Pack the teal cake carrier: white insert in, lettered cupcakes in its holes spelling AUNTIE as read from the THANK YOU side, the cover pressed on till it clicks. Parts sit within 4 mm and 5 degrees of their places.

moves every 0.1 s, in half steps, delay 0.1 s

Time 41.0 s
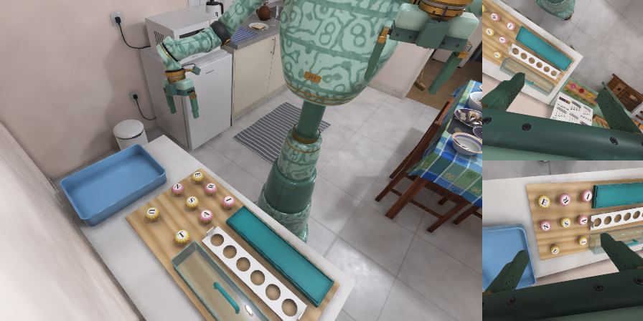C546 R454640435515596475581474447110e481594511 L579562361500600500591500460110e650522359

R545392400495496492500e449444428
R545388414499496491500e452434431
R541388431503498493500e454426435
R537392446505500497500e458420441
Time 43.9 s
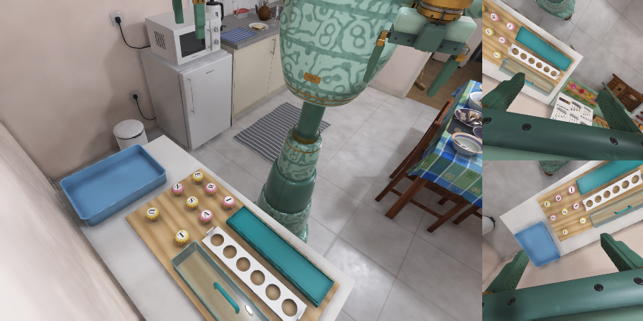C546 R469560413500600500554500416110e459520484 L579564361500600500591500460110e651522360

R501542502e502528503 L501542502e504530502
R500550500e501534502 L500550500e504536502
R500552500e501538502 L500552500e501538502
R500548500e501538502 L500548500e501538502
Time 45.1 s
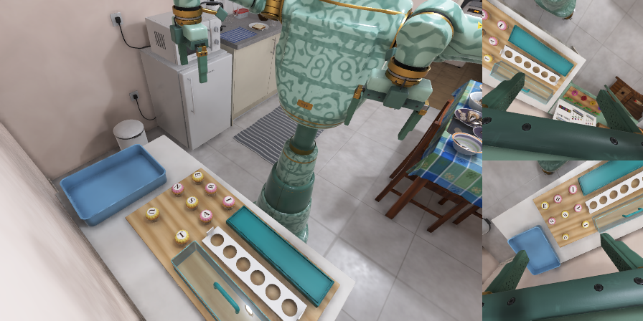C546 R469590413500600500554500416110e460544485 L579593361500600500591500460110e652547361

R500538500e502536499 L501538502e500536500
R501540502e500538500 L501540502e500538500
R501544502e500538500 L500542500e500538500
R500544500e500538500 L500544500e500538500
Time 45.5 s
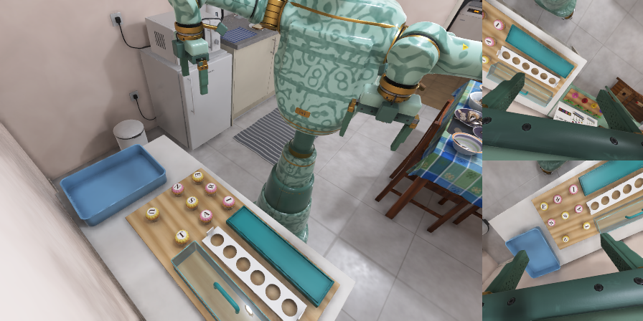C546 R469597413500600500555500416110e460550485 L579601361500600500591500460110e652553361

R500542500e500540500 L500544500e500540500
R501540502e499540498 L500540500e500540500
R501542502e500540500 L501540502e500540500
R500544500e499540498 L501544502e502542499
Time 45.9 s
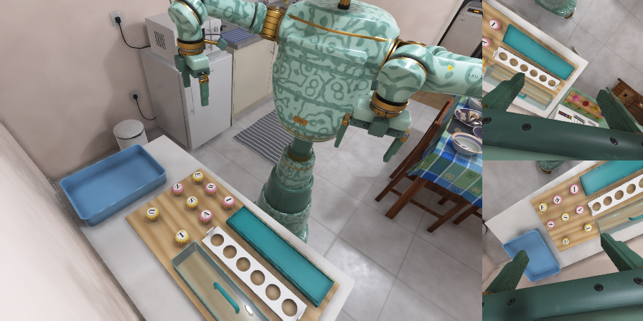C546 R469606413500600500554500416110e460558485 L579610361500600500591500459110e652561361

R500544500e499540498 L501544502e502540499
R500542500e500538500 L500542500e500538500
R501542502e500538500 L500542500e500538500
R501536502e500536500 L501538502e500538500
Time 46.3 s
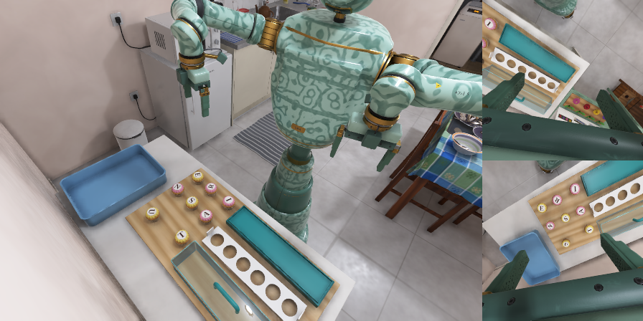C546 R469616413500600500554500416110e459567485 L579619361500600500591500460110e652570360

R501528502e500532500 L501528502e500532500
R501520502e500520500 L501520502e500520500
L501510502
hold
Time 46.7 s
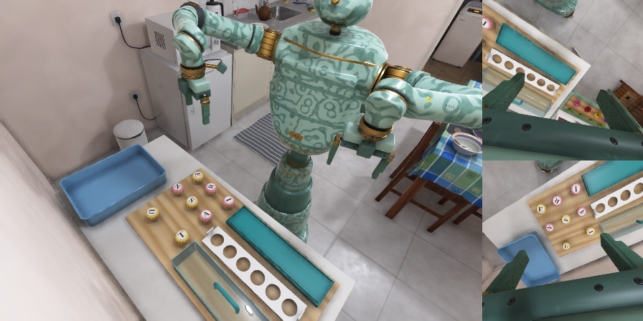C546 R469622413500600500554500416110e459573485 L579626361500600500591500460110e652576360

hold
hold
hold
R500504500 L500502500
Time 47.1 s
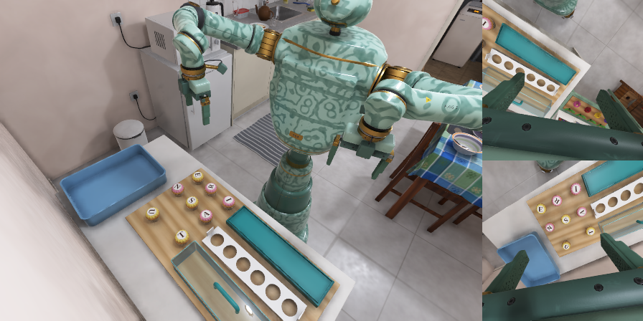C546 R469622413500600500554500416110e459573485 L579626361500600500591500460110e652576360

R501510502e502506499 L500508500e500506500
R501518502e502514499 L500518500e500514500
R500526500e499524498 L500528500e500526500
R499534498e499532498 L500536500e501534497
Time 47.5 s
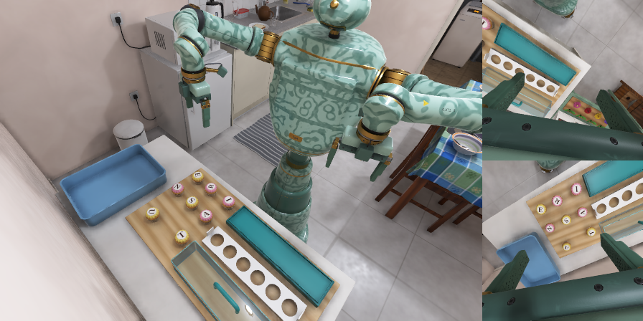C546 R469626413500600500554500416110e459575485 L579629361500600500591500460110e652578360

R500544500e496540498 L500544500e501540497
R500552500e494546499 L500550500e500544496
R500552500e494546499 L500552500e500546496
R500550500e494544499 L501550502e500546496
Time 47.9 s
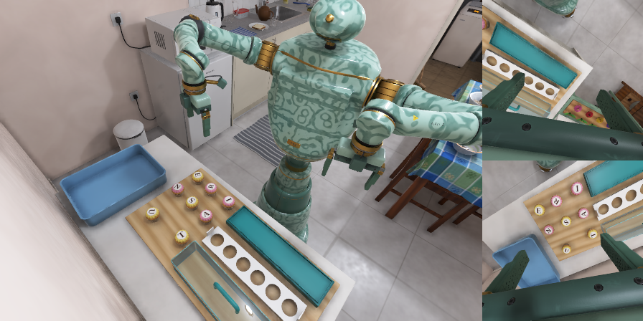C546 R469636413500600500554500416110e458583485 L579639361500600500591500460110e652586360

R500544500e494542499 L501544502e500544496
R501542502e493542497 L500542500e498542494
R501536502502500499500e496536498 L500536500e500538496
R500542500e495540496 L500542500e498540494
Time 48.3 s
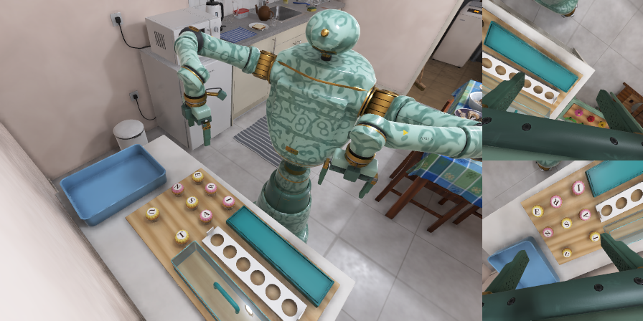C546 R469645413500600500554500416110e457592485 L579649360500600500591500460110e652596359

R500540500e493540497 L501540502e498540494
R500534500e494534499 L500534500e500534496
R501532502e496532500 L500532500e500534496
R501536502e494536499 L501536502e498538494
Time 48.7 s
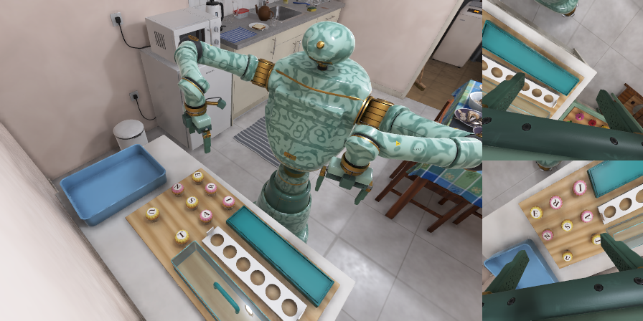C546 R469653413500600501554500416110e456600484 L579657360500600500591500460110e652603358

R500538500e494538499 L501538502e498538494
R500538500e494538499 L500538500e498538494
R501542502e492542498 L500542500e497542492
R501536502e493538497 L500536500e497538492
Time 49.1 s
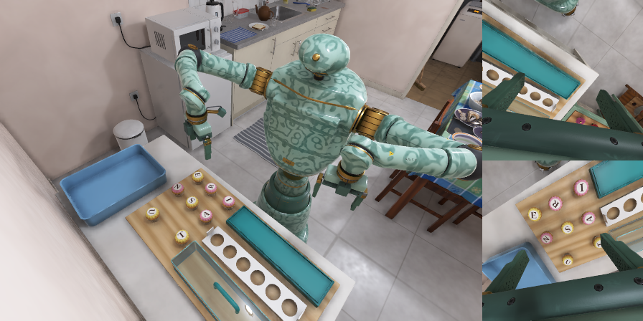C546 R469662413500600501554500416110e455608484 L579665360500600500591500460110e652612356

R500534500e493534497 L501534502e498536494
R500534500e493534497 L501534502e498536494
R500536500e493536497 L500534500e498536494
R501538502e493538497 L498536501e497540492
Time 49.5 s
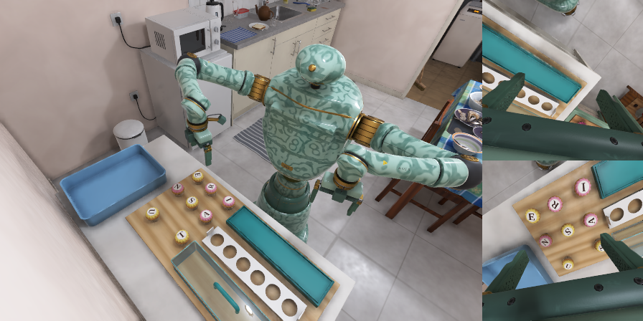C546 R469669413500600501554500416110e453616483 L579673360500600500591500460110e651620355

R501540502e492540498 L499542503e497544492
R501544502e492544498 L501544502e499546491
R500544500e491546496 L503546501e499548491
R501544502e489546498 L501544502e498548489
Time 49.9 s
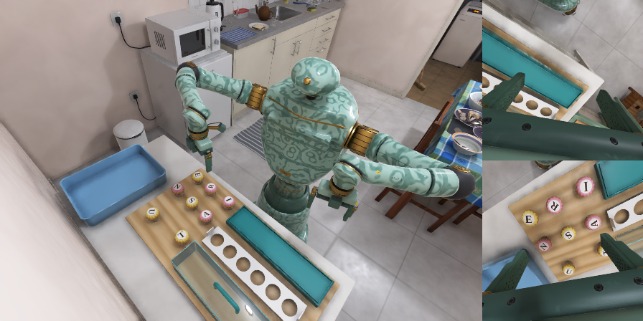C546 R469679413500600501554500416110e452624483 L579682360500600500591500460110e651629353

R501538502e492540498 L501540502e499542491
R501532502e493536500 L501532502e499538491
R503524501e494532499 L501524502e498534494
R503514501 L501514502e500522496
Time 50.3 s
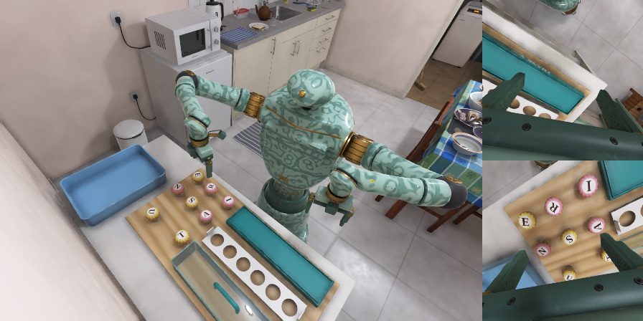C546 R469686413500600500554500416110e450633483 L579690361500600500591500460110e651638351

R501504502498500501500
R502498503
hold
hold
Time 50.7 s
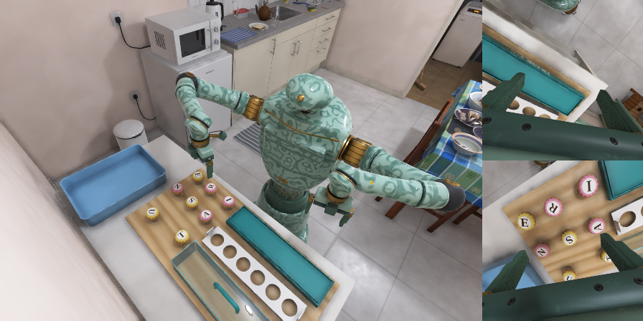C546 R470687414500600499554500416110e449636483 L579691361500600500591500460110e651641351

hold
hold
B502505503
B506515507
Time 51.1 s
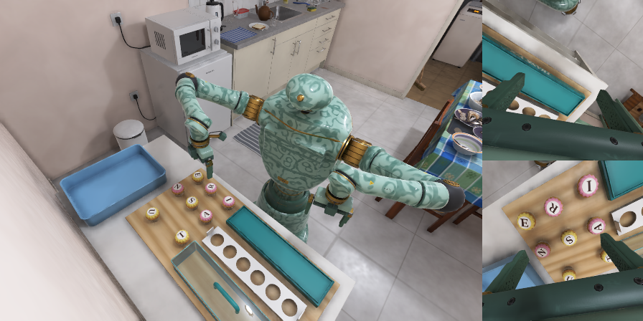C546 R469687413500600500554500416110e449636483 L579691361500600500591500460110e651641351

B511527513
B515538518
B518546522
B520552524
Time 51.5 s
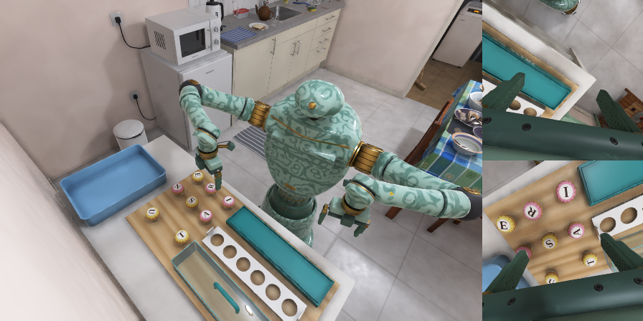C546 R480688397500600500558500418110e455636469 L592691349500600500593500464110e661641344

B522556526
B522557527
B521555526
B519549524
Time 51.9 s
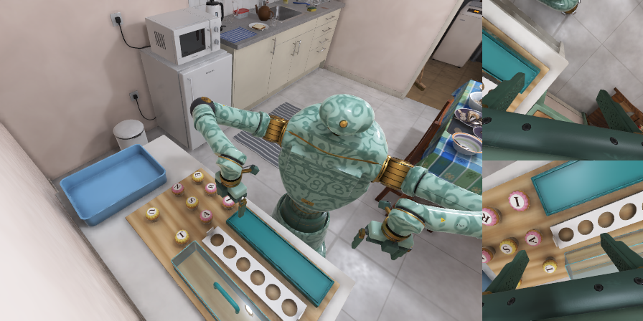C546 R500688368500600500564500423110e470636439 L616691329500600500596500471110e685641329

B517542520
B513532515
B508521510
B504510505
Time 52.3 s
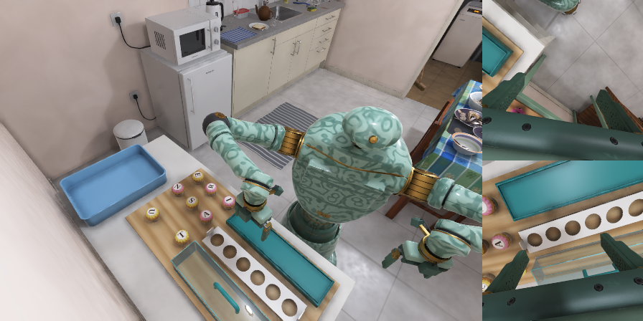C546 R516688349500600500568500427110e483636416 L633691316500600501597500476110e704641320

hold
hold
hold
hold
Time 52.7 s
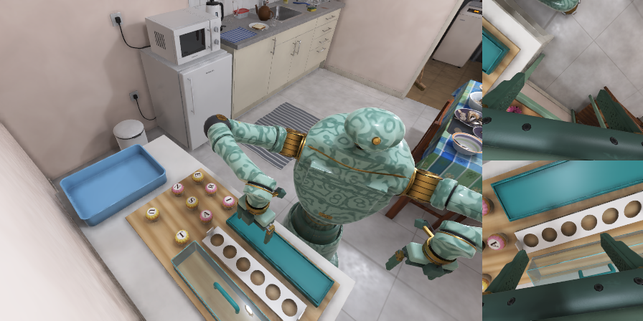C546 R517688348500600500568500427110e485636413 L634691315500600500597500476110e707641318

hold
hold
E498499
E482489
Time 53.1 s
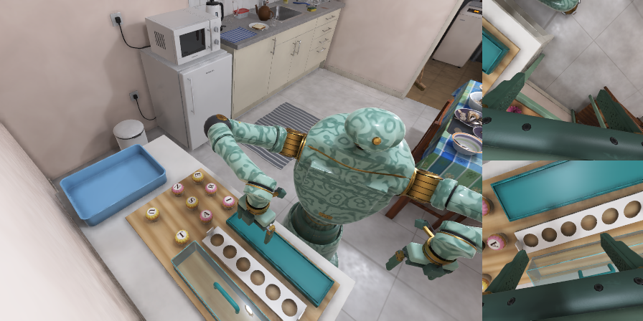C546 R517688348500600500568500427110e485636413 L634691315500600500597500476110e707641318

E452472
E418451
E393436
E383430
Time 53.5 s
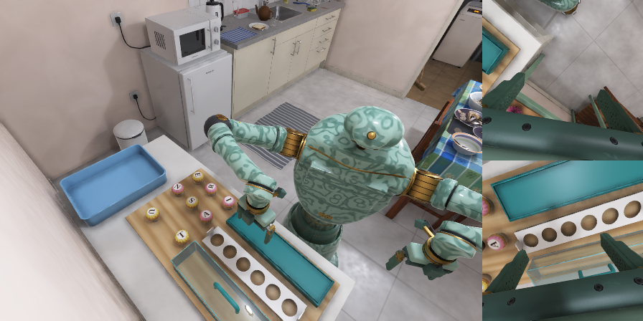C546 R517688348500600500568500427110e485636413 L634691315500600500597500476110e707641318

E393436
E420452
hold
hold
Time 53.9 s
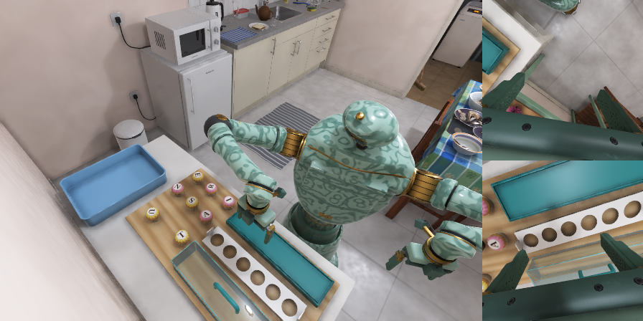C546 R517688348500600500568500427110e485636413 L634691315500600500597500476110e707641318

hold
hold
hold
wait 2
R502508488500498500489
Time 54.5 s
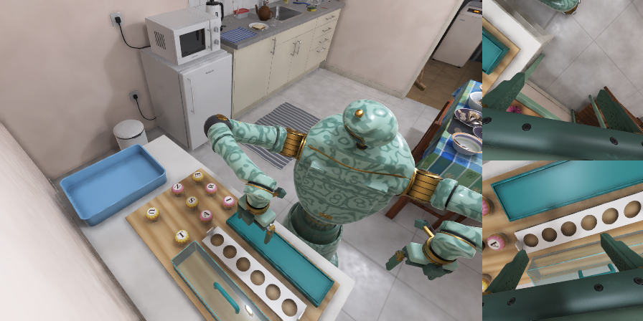C546 R517688348500600500568500427110e485636413 L634691315500600500597500476110e707641318

R502520471500496500467
R503536452500494500500
R504552438500494500483
R505570437500494500500
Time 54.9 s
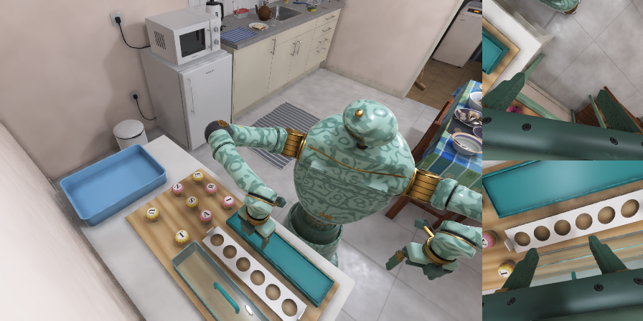C546 R517693340500600500571500429064e486637407 L634691315500600500597500476110e707641318

R503584445499494502495
R502586462
R502578480497498501500
R500560491498498499500
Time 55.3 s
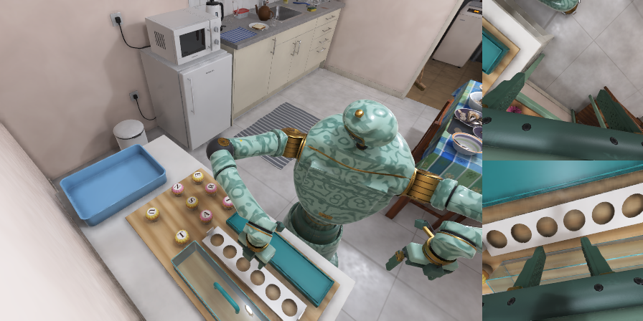C546 R518710330500600501573501432055e488646395 L634691315500600500597500476110e707641318

R499540497
R500520500
hold
hold
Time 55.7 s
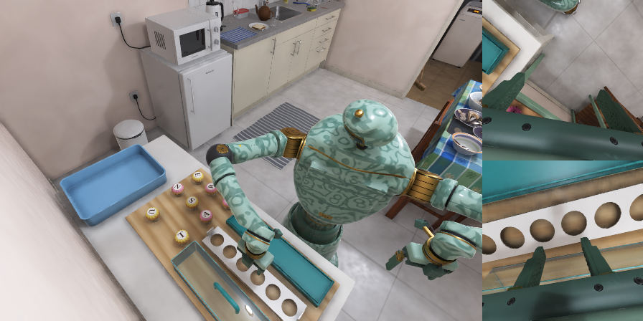C546 R518718329500600500573500432055e487651394 L634691315500600500597500476110e707641318

hold
hold
hold
R502498501
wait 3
R502514505
R501532510
R500554513
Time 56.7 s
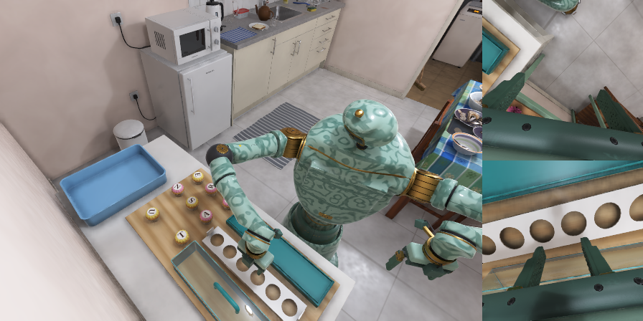C546 R518719329500600500573500432055e487652394 L634691315500600500597500476110e707641318

R499566515499498502500
R499568511
R500560504
R499546502
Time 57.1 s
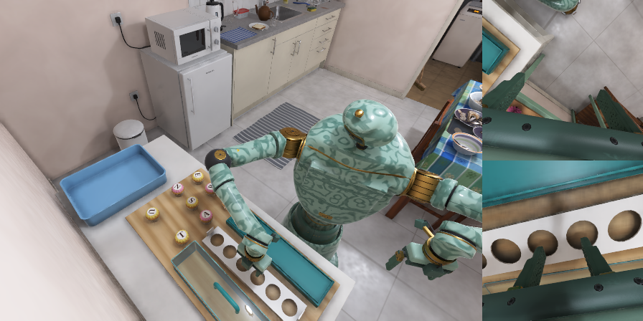C546 R518732332500600500574500433055e486659394 L634691315500600500597500476110e707641318

R501534503
R502518501
hold
R500498500
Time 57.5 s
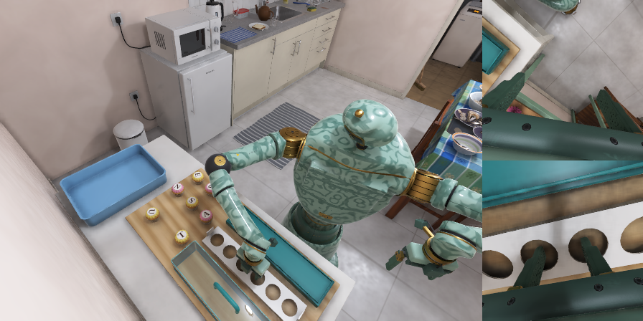C546 R518739332500600500574500433055e486663393 L634691315500600500597500476110e707641318

hold
R499498502500500500460
R502498501500500500460
R502498501500500500460
R500498500500500500485
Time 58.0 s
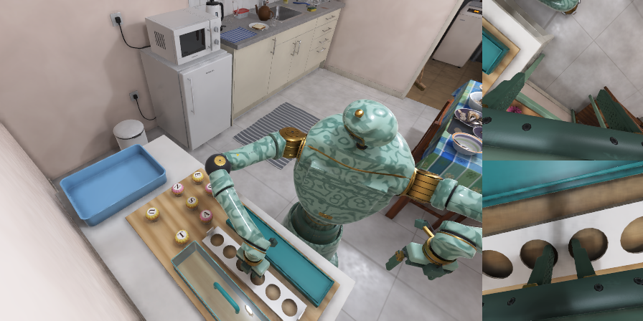C546 R518739332500600500574500433015e486663394 L634691315500600500597500476110e707641318

R500496500
R502482501
R504462502498500499500
R508438507
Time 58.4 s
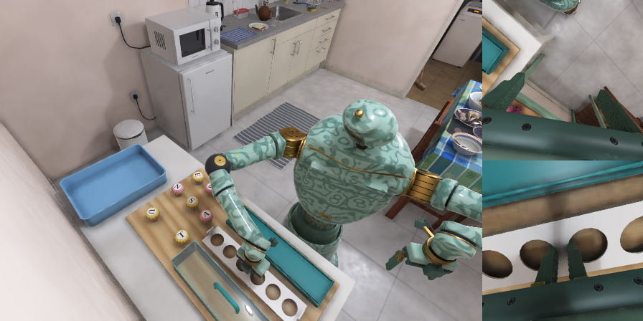C546 R518738332500600500574500433015e486662394 L634691315500600500597500476110e707641318

R516428516501502498500
R541448534
R565478551
R577494560500502500500
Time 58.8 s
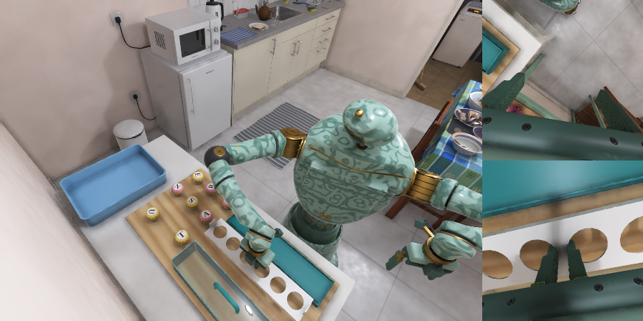C546 R524726337500600499573499432015e485654397 L634691315500600500597500476110e707641318

R579498561500504500500
R575502559
R565504551503502499500
R544514535
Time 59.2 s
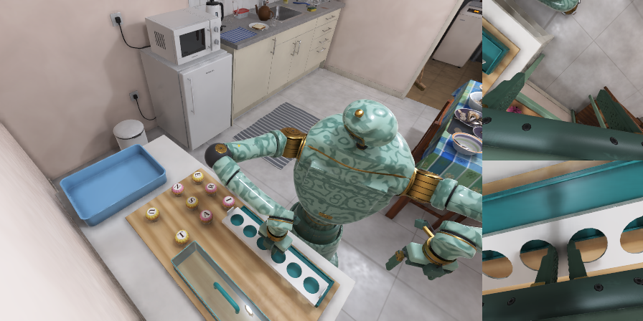C546 R538725348500600499572499431015e486652395 L634691315500600500597500476110e707641318

R522522519
R508518507
hold
hold
